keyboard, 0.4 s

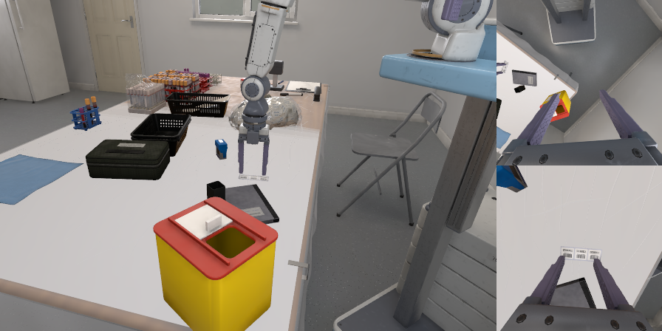R 25 427 837, 0 100 0, 99 0 -12, 56. L 250 -7 355, 0 100 0, 51 0 -86, 80. Camera 457, 1 44 90, 100 -3 0

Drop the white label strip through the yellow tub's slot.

R> d1 f1 w1 q1
